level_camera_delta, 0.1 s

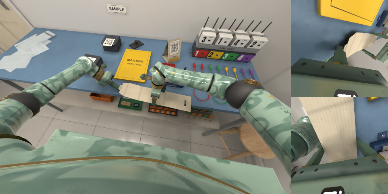R 61 549 318, 0 100 2, 24 -2 97, 103. L -173 547 372, 63 77 -15, 75 -64 -17, 0. Base. Camera 1364, 0 87 49, 100 0 0

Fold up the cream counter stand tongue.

R500503500500500500497 L500500500 B500500500
